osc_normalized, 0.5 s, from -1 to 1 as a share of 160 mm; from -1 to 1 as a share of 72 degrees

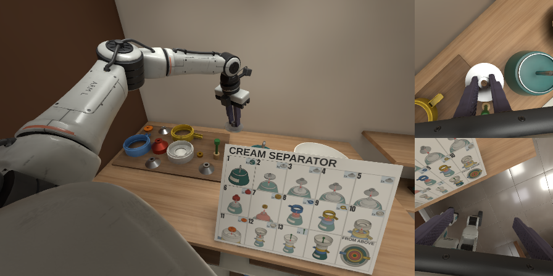R 397 -188 294, -1 0 -100, 0 -100 0, 128. L 637 371 178, 30 -1 -95, -4 -100 0, 23. Base. Head 43 38. Camera 133 59 538, 57 54 -61, 69 -73 0

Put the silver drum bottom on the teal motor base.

[0.000, 0.000, 0.000, 0.000, 0.000, 0.000, -1.00, -0.044, -0.688, 0.166, 0.005, 0.000, -0.196, 1.00, 0.000, 0.000, 0.000, 0.000, 0.000]
